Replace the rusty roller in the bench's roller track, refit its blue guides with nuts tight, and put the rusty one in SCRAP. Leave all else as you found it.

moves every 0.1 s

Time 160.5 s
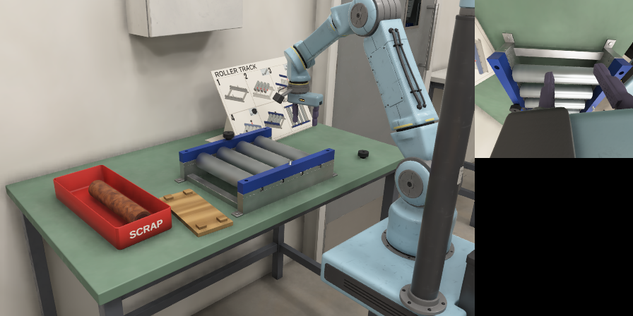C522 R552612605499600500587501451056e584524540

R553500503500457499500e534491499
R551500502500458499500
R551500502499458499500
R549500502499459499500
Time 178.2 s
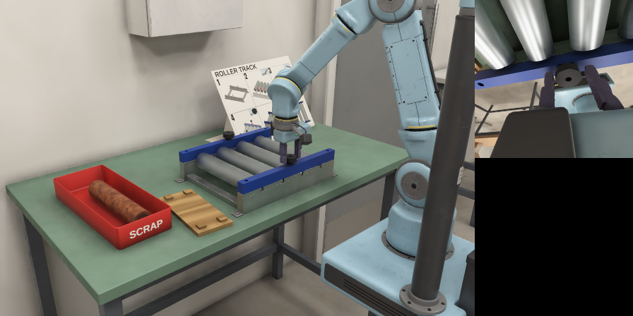C522 R534621542500600500569500572044e589514515

R508500496500447499500
R509501497500447499500
R509500498499448499500
R509500500499451499500
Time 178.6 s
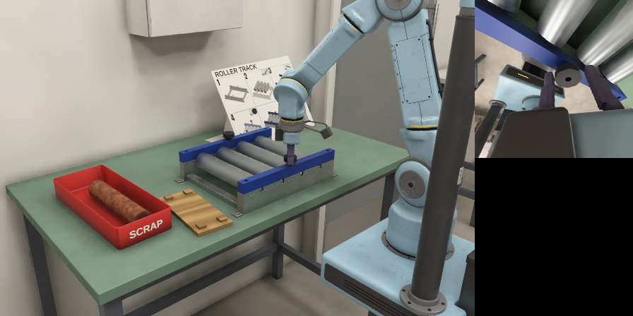C522 R537621540500600500498500600044e592513516

R508500502500451499500
R508500504500450500500
R507500505499450500500
R507500506499450499500e508501509
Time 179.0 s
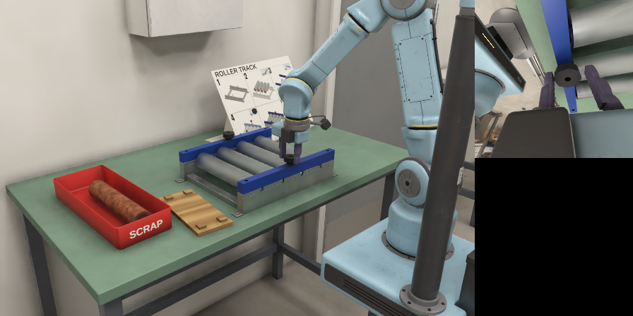C522 R540621541500600500438500578044e595513517

R505500507500451499500e507501511
R504501509500450499500
R502501509499448499500
R499500509499448499500
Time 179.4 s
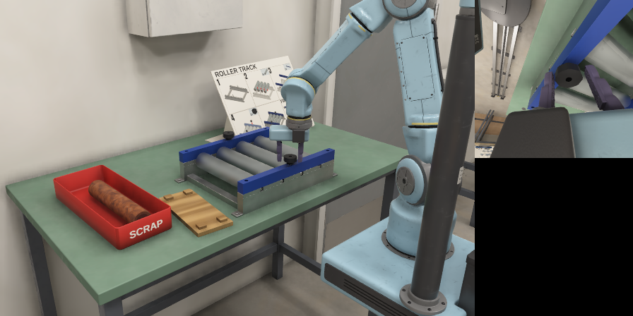C522 R542621545501600500400501504044e597514522

R496500509499446500500
R495500507499452500500
R497500504500473500500
R499500501500491500500
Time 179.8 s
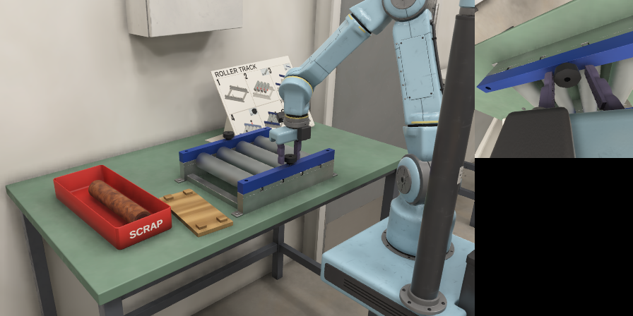C522 R541621548500600500418500443044e599515528

hold
hold
R500500499500505500460
R500500498500513500460
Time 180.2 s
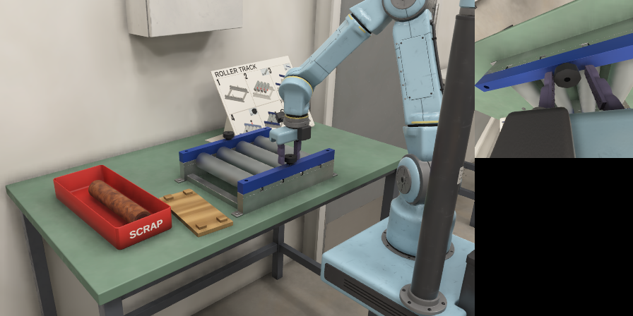C522 R541621548500600500417500444044e599515528

R501500495500530500460
R502500493501546501464
R501500492501552501500
R499500491500553501500
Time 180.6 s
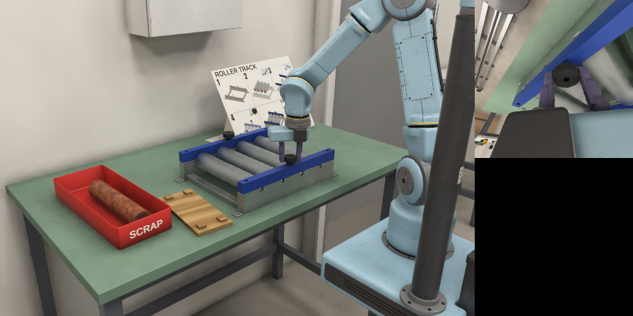C522 R542621546500600500400500501034e597514523

R498499492500551501500
R496499493501550501500
R495499494501550501500
R493499495501551501500
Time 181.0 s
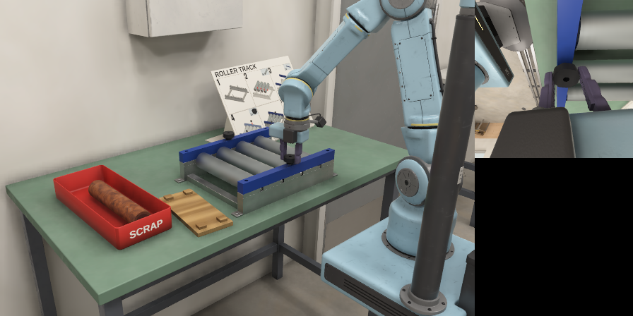C522 R541621542501600500428501570034e594513518

R493499496501549501500
R492499498501550502500
R491499499502550502500
R491499501502551501500
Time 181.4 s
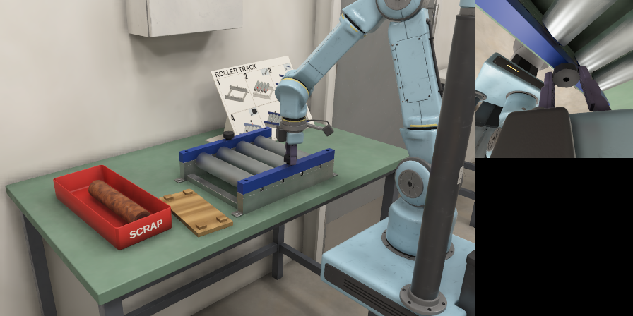C522 R538621541500600499494501600034e592513517

R491499503502551501500
R491499504502551501500
R492499506502552501500
R493498507502554501500
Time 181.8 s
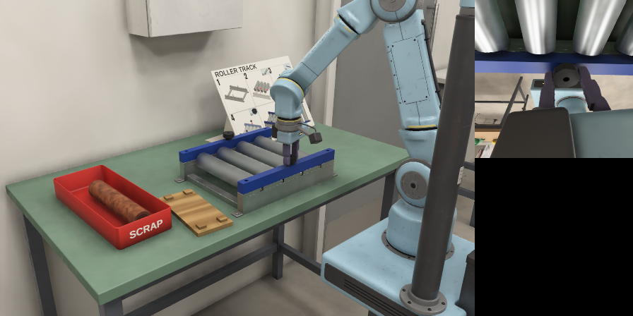C522 R535621542500600499566501575034e588514516

R494498509502555500500
R496498510501554500500
R498498510501556500500
R500498511502556500500
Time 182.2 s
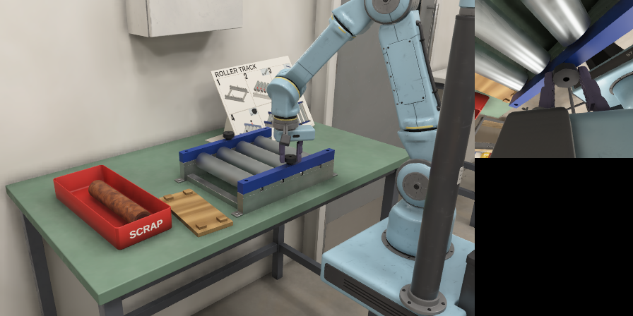C522 R533622545500600499600500503034e586514515

R502498510501557500500
R504498510501557500500
R506498508501557500500
R507498507501557500500
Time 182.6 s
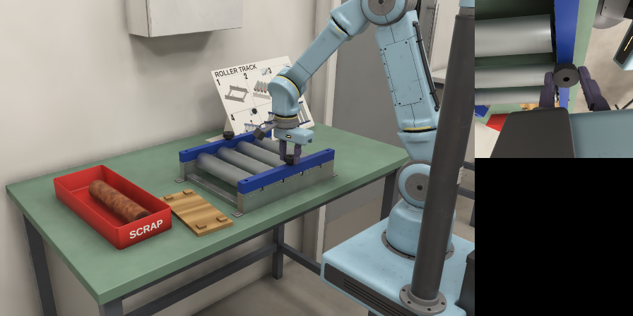C522 R534622548500600500568500426034e584514513

R509498505501556500500
R509498503501555500500
R509498501501550500500
R506498500500530500500
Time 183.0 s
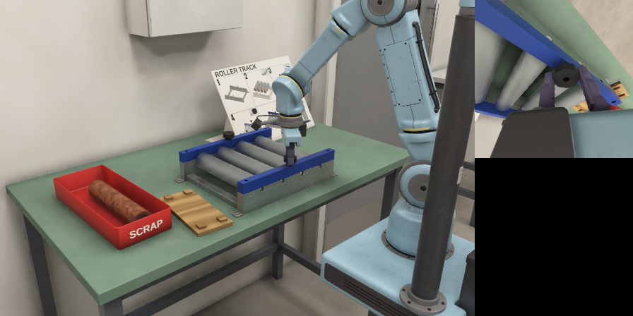C522 R537622550500600500493500400034e584514511

hold
R502498500500501500500
hold
hold
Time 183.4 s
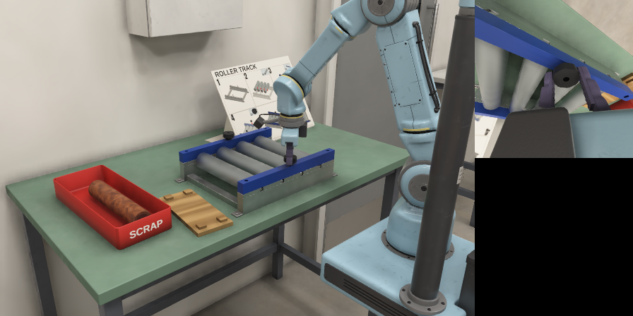C522 R538622550500600500484500401034e584514510

R501498502500495500510
R499498503500487500500
R496499502500470500500
R492501500500453500500
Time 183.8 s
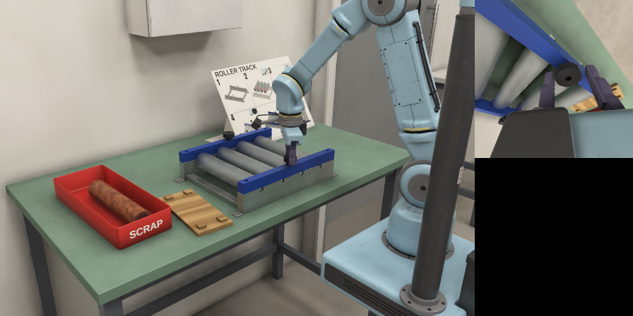C522 R536621550500600500516500401044e584514511

R491500498500446500500
R491500496500444499500
R492500493500443499500
R494500492500442500500
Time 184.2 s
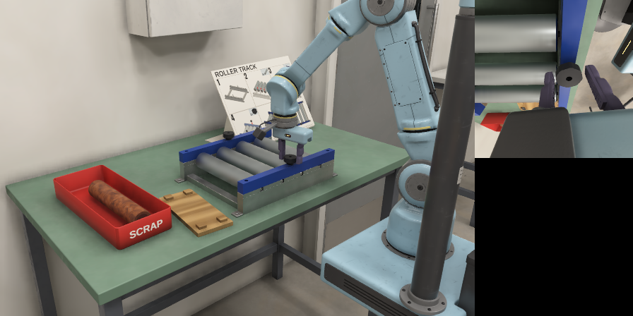C522 R533621548500600500585500447044e583515514

R496500491500443500500
R498500490500444499500e506500505
R500500491500445499500
R502500491500445499500
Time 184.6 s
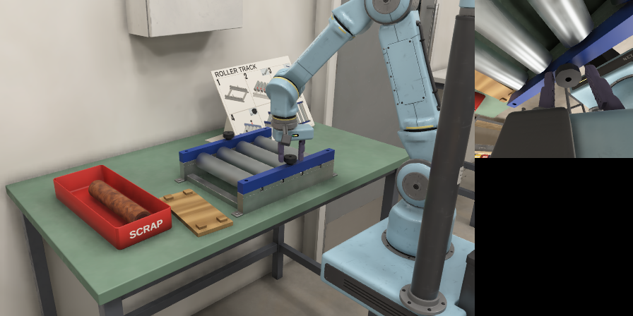C522 R532621544500600500596500528044e586514515

R503500491500446499500
R506500492499445499500
R508500494499446499500
R508500495500447500500
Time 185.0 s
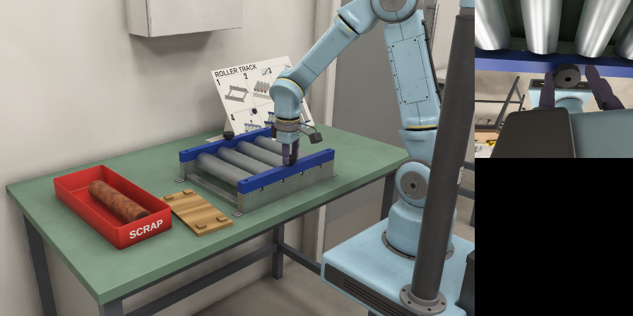C522 R535621541500600500545500589044e589514516

R509500496500448500500
R509500499500449499500
R509500501500450499500
R508500502499450499500
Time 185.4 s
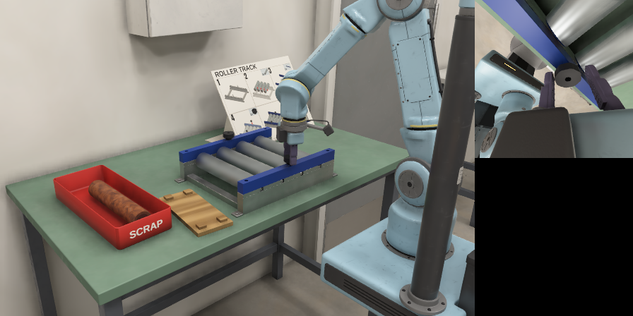C522 R539621540500600500471500596044e592513516

R508500503499451499500
R507501505500450499500e508500508
R506501506500450500500
R506500508499450500500
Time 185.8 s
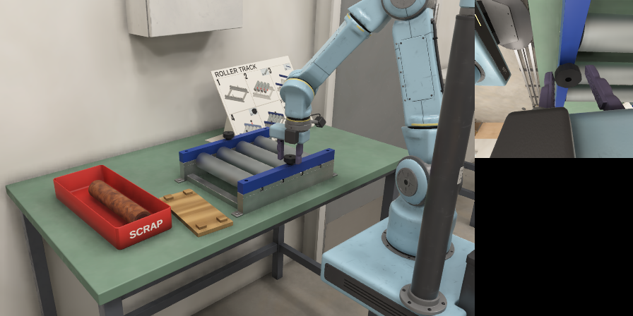C522 R542621543500600500413500550044e596513519

R504500508499450499500
R502500509500449499500
R499500509499447499500
R497500509499446499500
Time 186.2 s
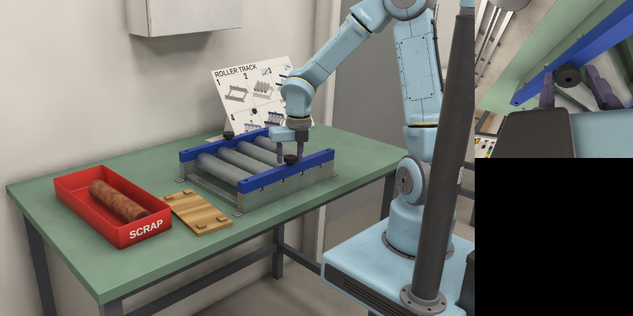C522 R542621546500600500403500475044e598514524

R495500508500451500500
R497500504500471500500
R499500501
hold
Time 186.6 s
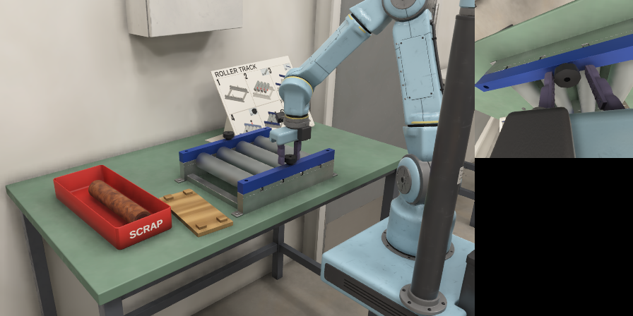C522 R541621548500600500418500442044e599515528

hold
R500500499500505500460
R500500498500513500460
R501500495500529500460
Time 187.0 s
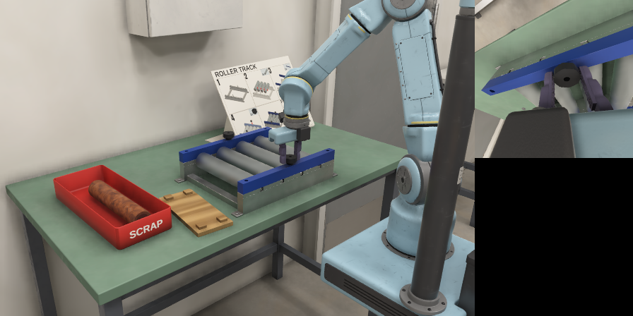C522 R541621548500600500411500455036e598515527

R502500492500545501464
R501500491501552501500
R499500491501553501500
R498500492500552501500
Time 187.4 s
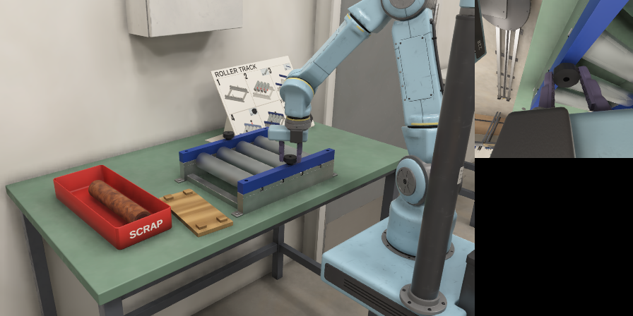C522 R542621544501600500404501530035e596514521

R496500493500550501500
R495500494501550501500
R493499495501550502500
R492499496501550502500
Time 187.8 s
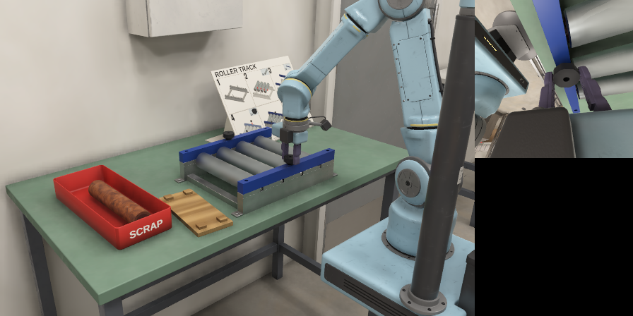C522 R540621542501600499450501586035e594513518

R491499498501550502500
R491499499502550501500
R491499501502550501500
R491499503502551501500
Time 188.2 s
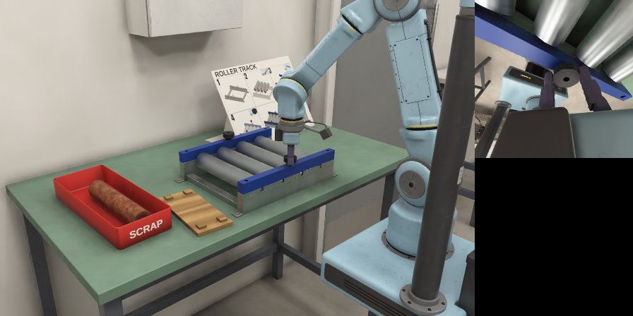C522 R537622541501600499513501599035e591513516

R491499504502552501500
R492499506502553501500
R493499508502554501500
R495499509502555500500
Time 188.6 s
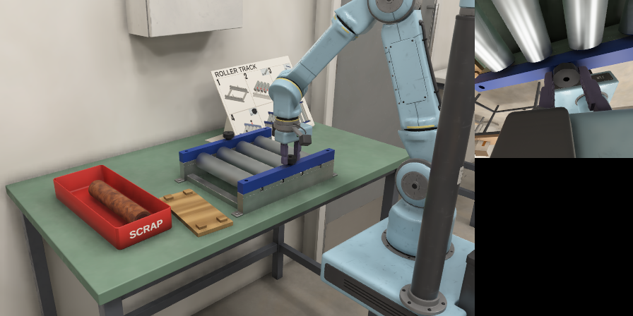C522 R534622542500600499580501561035e588514516

R496499510502555500500
R498498510502555500500
R500498511502556500500
R502498510501556500500
